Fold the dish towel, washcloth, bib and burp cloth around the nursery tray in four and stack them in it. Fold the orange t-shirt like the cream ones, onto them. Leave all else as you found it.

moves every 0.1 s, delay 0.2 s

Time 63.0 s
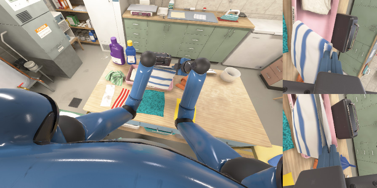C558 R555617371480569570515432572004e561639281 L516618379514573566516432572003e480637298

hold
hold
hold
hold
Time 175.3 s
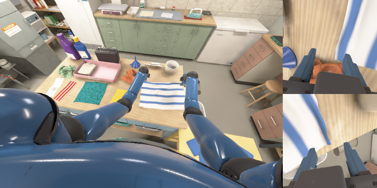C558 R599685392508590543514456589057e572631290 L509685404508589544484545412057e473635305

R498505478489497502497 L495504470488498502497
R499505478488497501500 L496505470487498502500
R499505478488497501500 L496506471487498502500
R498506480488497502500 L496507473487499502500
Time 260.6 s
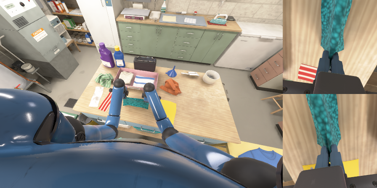C558 R513688342499599513520487597008e542648262 L463688351502599513480513403007e452654268

R496493479505500502500 L496494480504500499500
R495495476505499502500 L494494476504500499500
R494495473506499503500 L493495472505500499500
R493496470506499503500 L493497470505500499500
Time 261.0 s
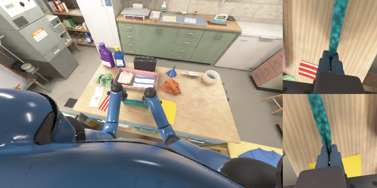C558 R511685333496598521521480596008e546652251 L461684342505598520479521404007e450655256

R493497469505499503500 L493497469504500499500
R493499470504499503500 L493499469503500500500
R493500471503499503500 L494500471502500500500
R493501471 L494502472
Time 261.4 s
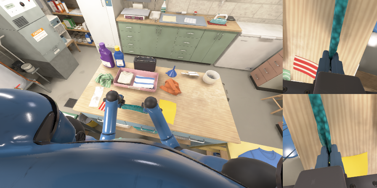C558 R508683320491595529521473594008e551655238 L458683329506596527479527406007e449654238

R494503471501500502500 L493503472
R494504471501499503500 L493503472
R493504472500499503500 L494504472
R494505472499500502500 L494505472499500501500
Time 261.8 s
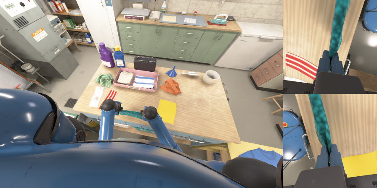C558 R506684308488594531521472594008e558655227 L455684318506596527480528406007e449650223

R494506472498500502500 L494507472498500501500
R494509473497499502500 L494509473497500501500
R494512476497499501500 L494512476496500501500
R496514484497500501500 L496514485496500501500
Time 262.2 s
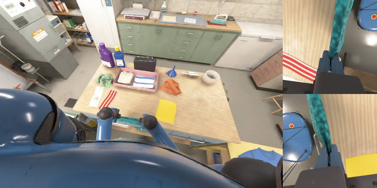C558 R503687296485594529521474594008e564654221 L453687305505597525479526406007e451645211

R498515493496500501500 L498515494497500501500
R500517498496500501500 L499517498497500500500
R500518500497500501500 L500518500497500500500
R500518500498500500500 L500517501498500501500
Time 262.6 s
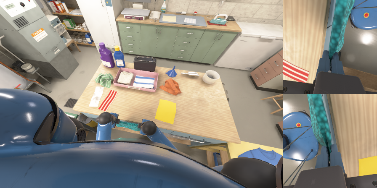C558 R501693290483596524521479596008e566654220 L451693299504598520479521404007e451643208

R500516500498500500500 L500516500498500501500
R500509500 L500509499
L500502500
hold
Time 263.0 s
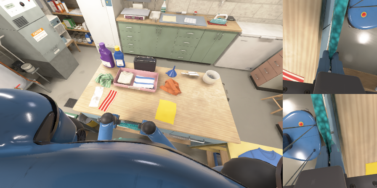C558 R501701290483596521521483596008e566654219 L451701299503599517479517404007e451644209

hold
hold
hold
hold
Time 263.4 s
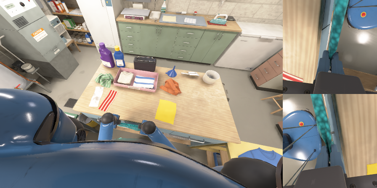C558 R501701290483596521521483596008e566654219 L451701299503599517479517404007e451644210

hold
hold
hold
hold
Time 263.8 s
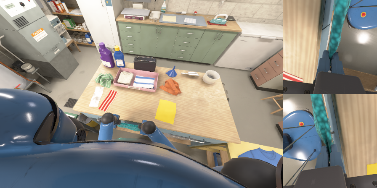C558 R501701290483596521521483596008e566654219 L451701299503599517479517404007e451644210

hold
hold
hold
hold
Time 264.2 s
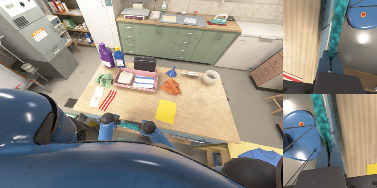C558 R501701290483596521521483596008e566654219 L451701299503599517479517404007e451644210

hold
hold
hold
hold
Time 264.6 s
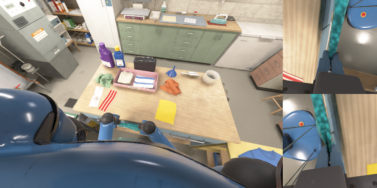C558 R501701290483596521521483596008e566654219 L451701299503599517479517404007e451644210

hold
hold
hold
R502500505499500500500 L501500505
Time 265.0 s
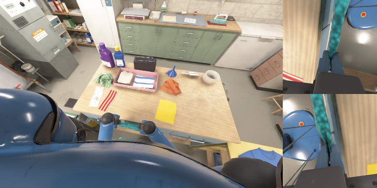C558 R501701290483596521521483596008e566654219 L451701299503599517479517404007e451644210

R503499511 L503500510499500500500
R503499515499501499500 L503499514
R503500516498501499500 L503499516498500500500
R504499517498500499500 L504500518
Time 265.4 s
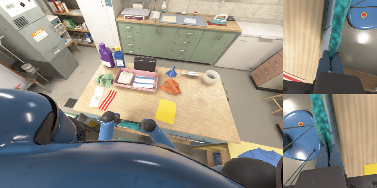C558 R502701295484597520522484596008e563654222 L453701304503599516479516404007e450646214

R505499518498500498500 L504500519499500501500
R505499520498500498500 L504499520499500501500
R505500521498500498500 L505499521498500500500
R505500522498501498500 L505500522498500500500
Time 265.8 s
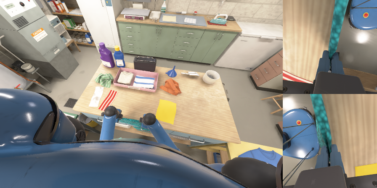C558 R504700302486598517521486597008e558655227 L454701312503599514479514403007e449650224

R505500523497501498500 L505500523497500501500
R505501523495500498500 L505501523496500501500
R505503523494500497500 L505502523495500501500
R505504523494501497500 L505504522495500501500
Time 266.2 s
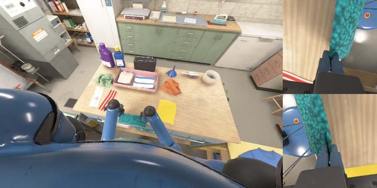C558 R506701312489599512522491597008e552655236 L456701322502600509479510403007e449654238

R505505522493501497500 L505505522494500501500
R505505521493500498500 L505505521493500501500
R505505520492500499500 L505506520493500502500
R505506518492500499500 L504506519493500502500
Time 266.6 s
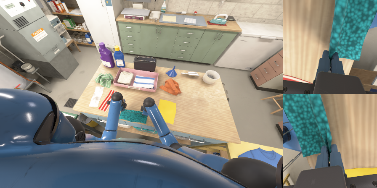C558 R509704323493600500522501598008e547653249 L459704333500600498479498402007e450655253

R504507518492500500500 L504506518492500502500
R504507516492500501500 L503507516492500502500
R503507515492500500500 L503508515493500501500
R503507513493500500500 L503507514494500501500
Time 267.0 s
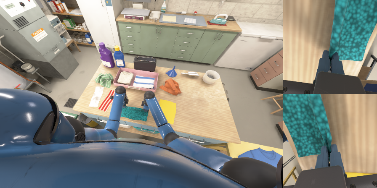C558 R511706330493599489522513597008e543648262 L460706340497599488479487403007e452654268

R503506512494500501500 L503506512494500501500
R503506510495500500500 L502506510495500501500
R502505508495500500500 L502506508496500501500
R501503504 L501503505497500501500
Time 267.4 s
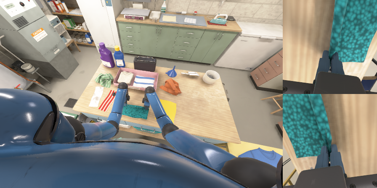C558 R512710336493597478522523595008e541643273 L462710346495597478479477405007e454651278

hold
hold
hold
hold
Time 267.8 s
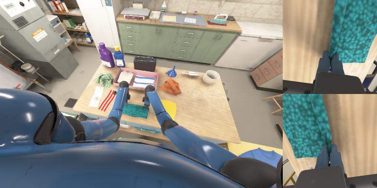C558 R512711337493597476522525594008e541642275 L462711347495597476480475405007e454650281

R500499500500499500509 L500500500500500500509
hold
hold
R500500500
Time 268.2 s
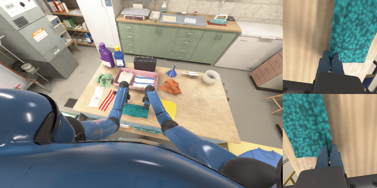C558 R512710337493597477521524595008e541642275 L462711347495597476480475405007e454650282

hold
hold
hold
hold
hold
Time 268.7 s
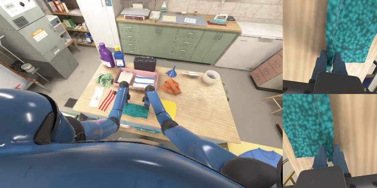C558 R512711337493597477521525595017e541642275 L462711347495597476480475405016e454650282

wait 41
R500500500501500500505 L500500500501501500506
R500500501505500499500 L501500501505501499500
R501501503509500497512 L501500503510500498512
R501501504513500496500 L501501504513500497500
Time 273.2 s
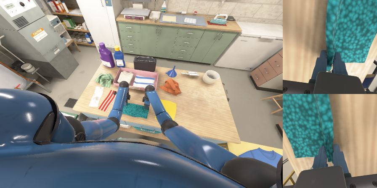C558 R512711337493597478521523595017e541643274 L462711347495597477479477405017e454651280

R501500504515500496505 L501501504515500496505
R501500504514500496500 L501500504515500496500
R501500505513500496500 L501500504513500497500
R502500505510500497500 L501500505510500498500
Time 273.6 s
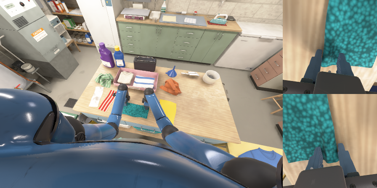C558 R513711339499600500522500598034e542647265 L462711349500600500478500402033e452653270

R501501505506500498500 L501500506506500499500
R501500507503500499500 L501500507503500499500
R502500507502500499500 L502500507502500499500
R502500508502500500500 L502500507502499500500
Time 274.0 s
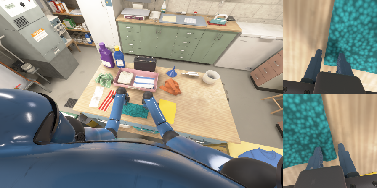C558 R513711342503599511522489597034e542648262 L463711352503599511478511403033e452654266

R502499508502500500500 L502499508502500500500
R502499508503500499500 L502499509503500499500
R502499509503500499500 L502499509503500499500
R502499509502500500500 L502499508502500500500
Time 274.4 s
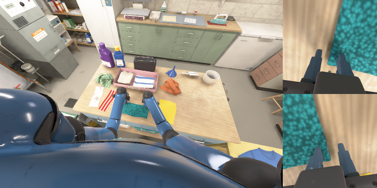C558 R514711345503599514522486597034e542648263 L464711355503599514478514403033e452654267

R502499509502500500500 L502499509502500500500
R502500508502500499500 L502500508502500499500
R502499507502500499500 L502499507502500499500
R501497505502500500500 L501498506502500500500
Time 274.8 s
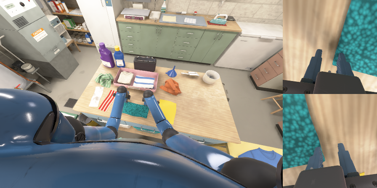C558 R515711349504598517521482596034e542647265 L465711359504598517479518404033e452654269

R501496504 L501496505
R501493503 L501492503501500500500
R501488502 L500488501
R500485502 L500486501
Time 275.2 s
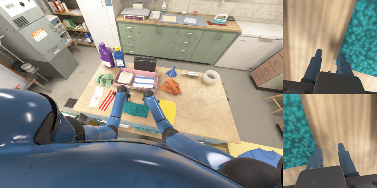C558 R515710351504598519521480596034e542647266 L465709361504598519479520404033e452653271

R500484502 L500485501
R500485502 L501485502
R501488501 L501487501
R501493500 L500492501
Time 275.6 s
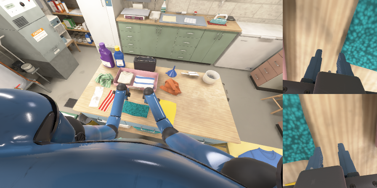C558 R515703352504598519521480596034e542646266 L465703362504598520479520404033e452653271

hold
R500500500
hold
R500499500500500500503 L500500500500500500503
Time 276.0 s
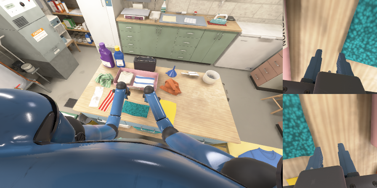C558 R516700352504598519521480596034e542646266 L465701362504598520479520404033e453653272

R503497499501501500503 L502498498499497499500
R506495497501502500500 L503496497499494497504
R509494496501502500500 L504495496499492496500
R510493497502502500500 L504495494498490496500
R510493496502502500500 L505495494498489495500
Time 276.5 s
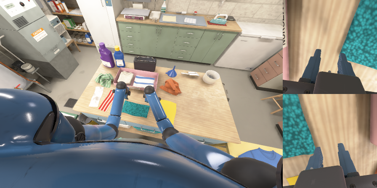C558 R518699352505598521524479595037e543647265 L466699361506598519487519403037e453653271

R511492496501502500500 L506495494498489495504
R512491496501503500500 L506495494498489495500
R512491495502503500504 L506496493498488495500
R513490495502503500500 L506496492497487494500
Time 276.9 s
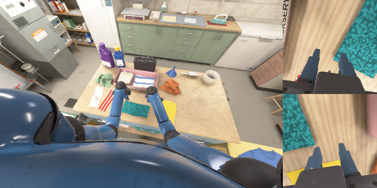C558 R523695350505597523527477593037e545649261 L469697358511598517505517402041e452653270

R514489495502503501505 L507496492497486494504
R514489495502503501500 L507497492497486494500
R515489495502503500500 L508497491497486493500
R515489494502503500500 L508498491497485493500
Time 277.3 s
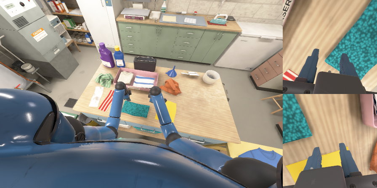C558 R529690348505596526532474591042e548650258 L472696355516597516528511405045e452654268

R515489495502503500503 L508499491498485494505
R515489495502504500500 L508499491498485493500
R516488494502504500500 L508499490497484493500
R516488494502503501500 L508499490499484495500
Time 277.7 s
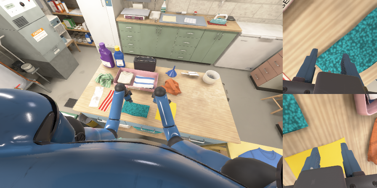C558 R535686346506596528535471589045e550652254 L475695351521596517547505412050e452654263

R516488494502503501500 L509501489502484497503
R516488494502504500500 L509502488503483498500
R515488495502504500503 L509503486503484498500
R515489495502504501500 L509504486503484498500
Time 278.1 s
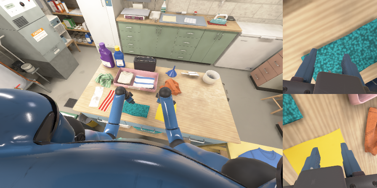C558 R542681343507595531541469586045e552653251 L479695347523595523568501427053e451655255

R515490495502503501500 L509505487503484498503
R515489495502503501500 L508507488503485498500
R514489495502503500500 L507508488503485498500
R514490496502503500500 L506508490503486498500
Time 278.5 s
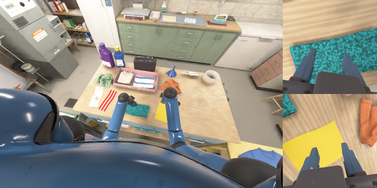C558 R550675341507594534546467582048e553653248 L483698340518593533586502449056e448655246

R513491496501503501500 L505508493502487498503
R512491496501503501500 L503509494502487498500
R511492496502503500500 L502510496502488499500
R511492496502503500500 L501512498501491499500
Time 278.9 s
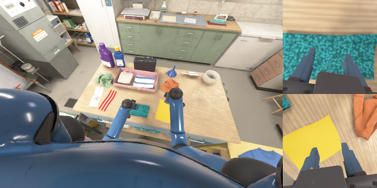C558 R555671339508593536550465579048e555654247 L485701337513591539594501466059e445654241

R510493497 L500514499501494499500
R508493497501502501500 L500518500
R507494498 L500521500500499500500
R504497499 L500513500
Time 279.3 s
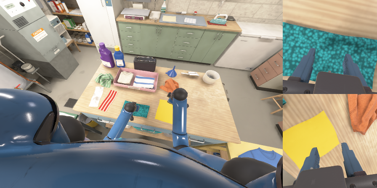C558 R560668337508592538553464577048e555654246 L486707336510590542598500478059e444654240

L500504500
hold
hold
R500500500500501500500
L500502500500500500493
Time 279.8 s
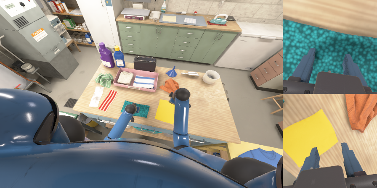C558 R561667337508592538554464576048e556654246 L486712336509590543598500478059e444654241

hold
hold
L500502500500500500504
hold
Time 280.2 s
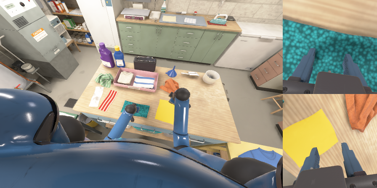C558 R561667337509592538554464576048e556654246 L486712336509590543598500478059e444654240

hold
L499502499500500500493
hold
hold
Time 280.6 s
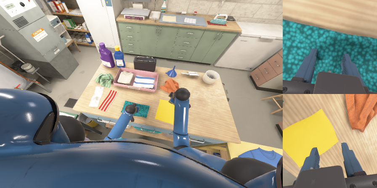C558 R561667337509592538554464576048e556654246 L486712336510590543598500478053e444654240

hold
hold
hold
L500502500499500500493
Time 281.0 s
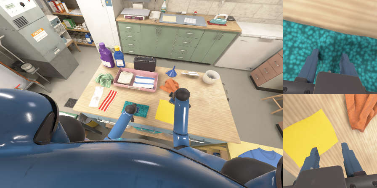C558 R561667337509592538554464576048e556654246 L486712336510590543598500478046e443654240

hold
hold
hold
L500502500500500500493
hold
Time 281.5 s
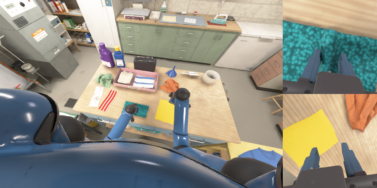C558 R561667337509592538554464576048e556654246 L486712337510590543598500478039e444654240

hold
hold
L499502500499500501493
hold
hold
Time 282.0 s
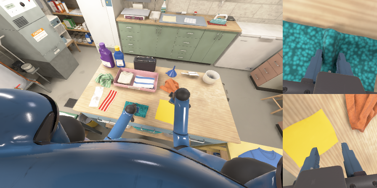C558 R561667337509592538554464576048e556654246 L486712337509590543598500478026e444654240

hold
L500502499500500500493
hold
hold
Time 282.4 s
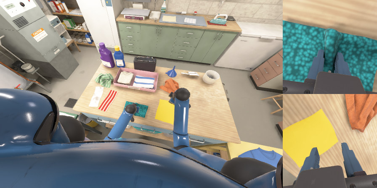C558 R561667337509592538554464576048e556654246 L486712337509590543598500479019e444654240

hold
L500502500499500500492
hold
hold
L499502500500500500493
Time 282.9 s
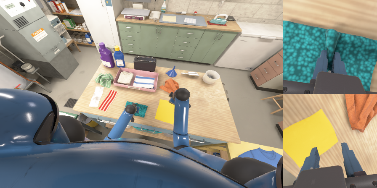C558 R561667337509592538554464576048e556654246 L486712337509590543598500479014e444654241

L499502500500500500493
L500502499500500500495
L500502499500500500495
L499502500499500500495
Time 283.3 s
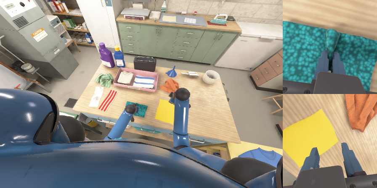C558 R561667337509592538554464576048e556654246 L486712337509590543598500479010e444654240

hold
hold
hold
L500495499
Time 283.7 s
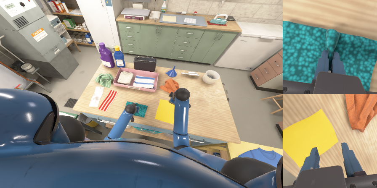C558 R561667337509592538554464576048e555654246 L486712337510590543598500479010e444654240

L500489499
L500485500
L500483500
L500481500
